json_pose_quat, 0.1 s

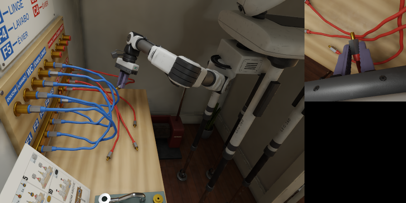R 704 -65 182, 28 32 -91, 64 -77 -7, 16. Camera 737 754 709, -19 -78 -60, -98 15 12
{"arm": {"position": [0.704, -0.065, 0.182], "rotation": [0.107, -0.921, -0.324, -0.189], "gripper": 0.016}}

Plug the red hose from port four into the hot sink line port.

{"arm": {"position": [0.744, -0.099, 0.224], "rotation": [0.078, -0.949, -0.224, -0.210], "gripper": 0.000}}
